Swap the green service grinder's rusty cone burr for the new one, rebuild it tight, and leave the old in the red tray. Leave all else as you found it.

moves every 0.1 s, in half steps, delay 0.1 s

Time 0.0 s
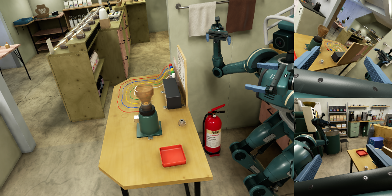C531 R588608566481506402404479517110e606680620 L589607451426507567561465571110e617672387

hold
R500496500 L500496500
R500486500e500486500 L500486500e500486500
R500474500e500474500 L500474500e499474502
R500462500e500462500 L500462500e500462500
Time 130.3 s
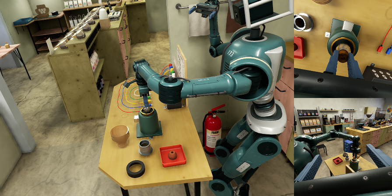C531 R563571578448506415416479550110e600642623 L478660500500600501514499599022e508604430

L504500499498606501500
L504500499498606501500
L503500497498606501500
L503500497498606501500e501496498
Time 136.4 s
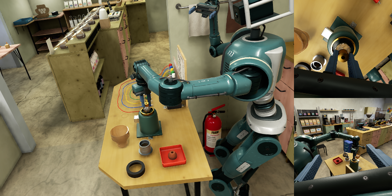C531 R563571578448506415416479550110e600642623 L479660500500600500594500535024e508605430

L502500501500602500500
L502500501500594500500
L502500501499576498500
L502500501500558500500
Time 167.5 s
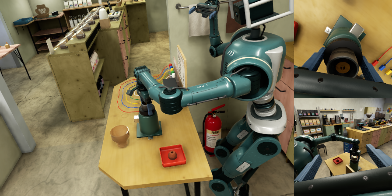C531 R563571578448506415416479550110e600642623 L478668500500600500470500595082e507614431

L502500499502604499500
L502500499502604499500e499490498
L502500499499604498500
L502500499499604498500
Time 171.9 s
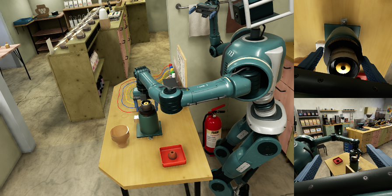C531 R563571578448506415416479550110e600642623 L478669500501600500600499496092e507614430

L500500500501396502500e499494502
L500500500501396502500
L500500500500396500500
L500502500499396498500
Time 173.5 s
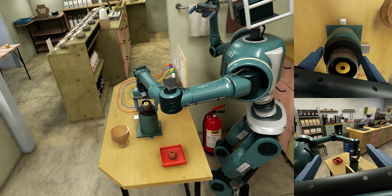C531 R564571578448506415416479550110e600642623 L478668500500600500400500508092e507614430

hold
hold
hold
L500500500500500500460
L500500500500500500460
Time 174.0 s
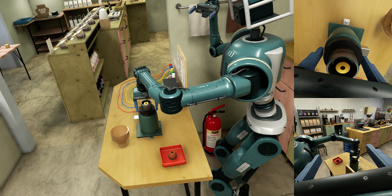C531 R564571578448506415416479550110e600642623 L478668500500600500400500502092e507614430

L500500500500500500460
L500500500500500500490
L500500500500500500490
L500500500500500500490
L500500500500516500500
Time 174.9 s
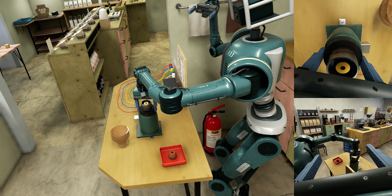C531 R564571578448506415416479550110e600642623 L478668500500600500408500538082e507614431

L500500500500604500500
L500500500500604500500
L500500500502604499500
L500500500502604499500
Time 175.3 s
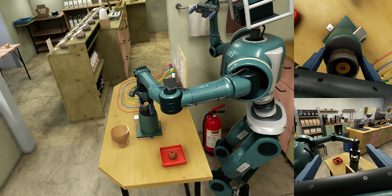C531 R563571578448506415416479550110e600642623 L478669500500600500452500588082e507614431

L500500500500604500500
L500500500499606498500e500490500
L500500500499604498500
L500500500499604498500
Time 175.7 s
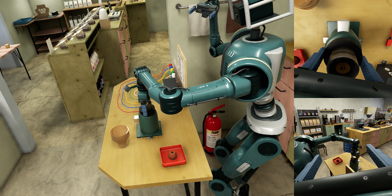C531 R564571578448506415416479550110e600642623 L478669500500600500538500593082e507613430

L500500500499604498500
L500500500499606498500
L500500500499604498500
L500500500499604498500
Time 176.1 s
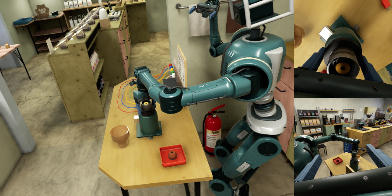C531 R564571578448506415416479550110e600642623 L478669500499600500592500539082e507614430

L500500500499604498500
L500500500499604498500
L500500500499604498500
L500500500499606498500
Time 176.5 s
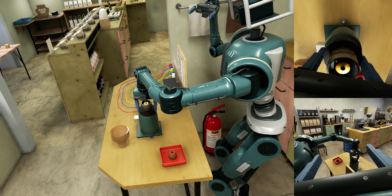C531 R564571578448506415416479550110e600642623 L478669500500600501596501473082e507614430

L500500500499606498500
L500500500498606499500
L500500500498604499500e499494504
L500500500498604501500
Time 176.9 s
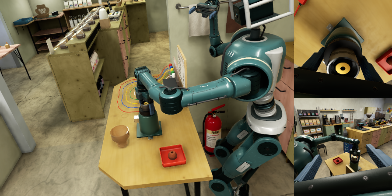C531 R564571578448506415416479550110e600642623 L478669500500600501548501412082e508614430

L500500500498604501500
L500500500498604501500
L500500500498604501500
L500500500498596501500
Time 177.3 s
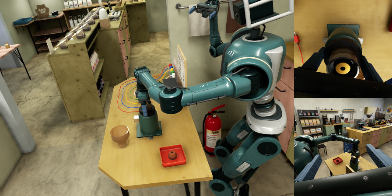C531 R563571578448506415416479550110e600642623 L478669500500600501464501407082e507614430

L500500500500580500500
L500500500500556500500
L500500500500526500500
hold
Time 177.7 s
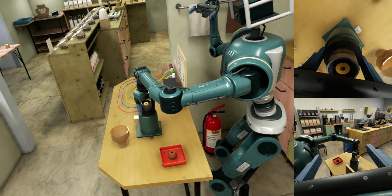C531 R563571578448506415416479550110e600642623 L478669500500600501424501435082e507614430

hold
L500500500500500500510
hold
hold
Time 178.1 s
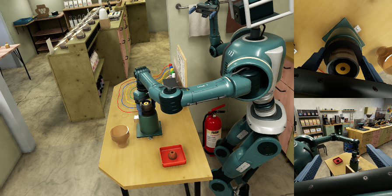C531 R563571578448506415416479550110e600642623 L478669500500600501422501437087e507614430

hold
L500500500500494500500
L500500500498472501500
L500500500498444501500
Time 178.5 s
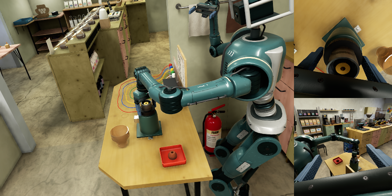C531 R563571578448506415416479550110e600642623 L478669500500600500425500434092e507614430

L500500500500416500500e499494502
L500500500500398500500
L500500500500392500500
L500500500500390500500
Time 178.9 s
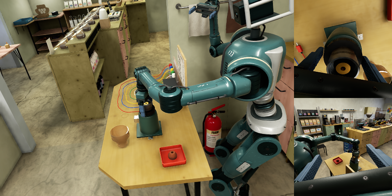C531 R564571578448506415416479550110e600642623 L478669500500600500470500405092e507613431

L500500500500392500500
L500500500500392500500
L500500500500390500500
L500500500500390500500
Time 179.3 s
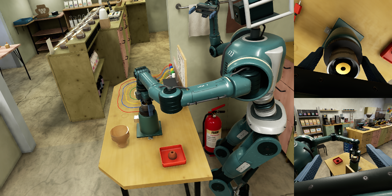C531 R564571578448506415416479550110e600642623 L478669500501600500549500413092e507614431

L500500500498390501500
L500500500498390501500e500494500
L500500500501390502500
L500500500501390502500
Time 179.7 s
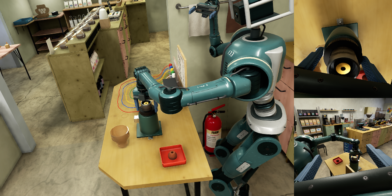C531 R563571578448506415416479550110e600642623 L478669500500600500597499477092e507614431

L500500500500390500500
L500500500500394500500
L500500500500408500500
L500500500500428500500
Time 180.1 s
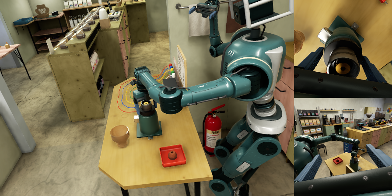C531 R563571578448506415416479550110e600642623 L478669500500600500583500555092e507614430

L499500498500458500500
hold
L500500500
hold
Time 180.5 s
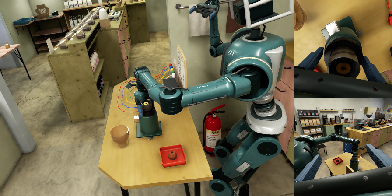C531 R564571578448506415416479550110e600642623 L478669500500600500560500580092e507614430

L500500500500500500460
L500500500500500500460
L500500500500500500460
L500500500500500500460
L500500500500500500490
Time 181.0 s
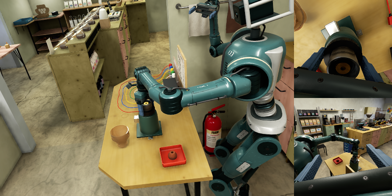C531 R564571578448506415416479550110e600642623 L478669500500600500559500580083e507614430

L500500500500500500490
L500500500500504500490
L500500500500526500500
L500500500500550500500
L500500500500572500500
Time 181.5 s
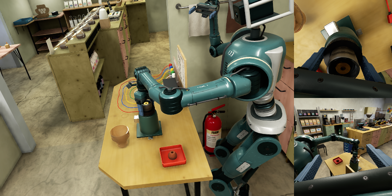C531 R563571578448506415416479550110e600642623 L478669500500600500566500575083e507614430

L500500500500588500500
L500500500500594500500
L500500500500594500500e499492502
L500500500500594500500
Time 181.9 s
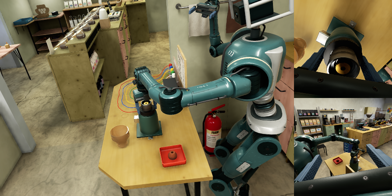C531 R563571578448506415416479550110e600642623 L478669500500600500599500515083e507614430

L500500500500594500500
L500500500500596500500
L500500500500592500500
L500500500500578500500
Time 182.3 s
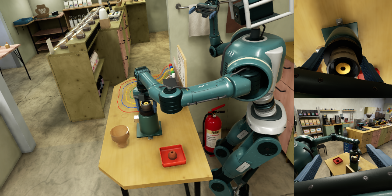C531 R563571578448506415416479550110e600642623 L478669500500600500589500455083e507614430

L500500500500560500500
L500500500500542500500
L500500500500528500500
L500500500500524500500
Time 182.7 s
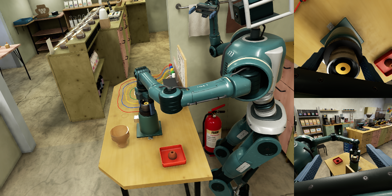C531 R563571578448506415416479550110e600642623 L478669500500600500557500418083e507614430

L500500500500524500500
L500500500500522500500
L500500500500522500500
L500500500500524500500
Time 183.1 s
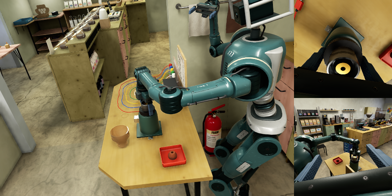C531 R563571578448506415416479550110e600642623 L478669500500600500544500410083e507614430

L500500500500524500500
L500500500500522500500
L500500500500524500500
L500500500500500500500
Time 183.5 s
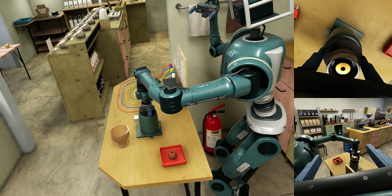C531 R564571578448506415416479550110e600642623 L478669500500600500530500404083e507614430

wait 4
L500500500500494500500
L500500500500504500500
L500500500500516500500
L500500500500518500500
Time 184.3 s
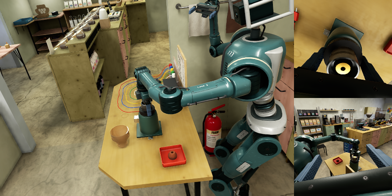C531 R564571578448506415416479550110e600642623 L478669500500600500526500404083e507614430

hold
hold
L500500500500512500527
hold
